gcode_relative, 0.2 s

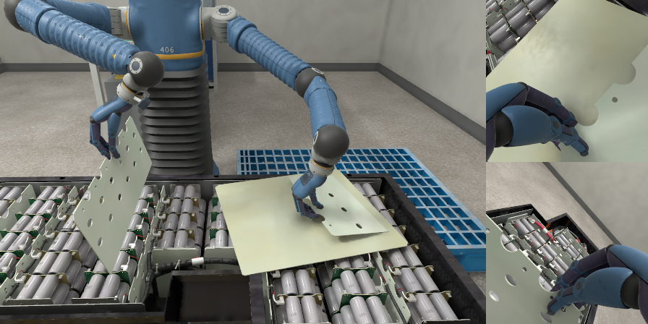R 864 -28 837, 5 -4 -100, 16 -99 4, 0, tips 16 35 144, 24 49 143, 6 47 142, -11 45 137. L 865 527 654, -16 42 -89, -7 90 44, 7, tips 16 -31 144, 22 -56 145, 6 -50 145, -11 -51 141. Camera 1668 283 1254, -87 3 -49, 3 100 1

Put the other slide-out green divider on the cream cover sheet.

T1 G91 G1 X-1.5 Y47.6 Z-1.7 A7.6 B-0.4 C1.4 S0.0
T2 G91 G1 X-0.1 Y-3.8 Z-3.4 A-6.4 B-1.9 C0.6 S6.5
T2 M100 (thumb) 0.0 3.9 0.3
T2 M100 (index) 0.5 -2.7 -0.1
T2 M100 (middle) 0.2 -3.3 -0.2
T2 M100 (ring) 0.1 -3.6 -0.4
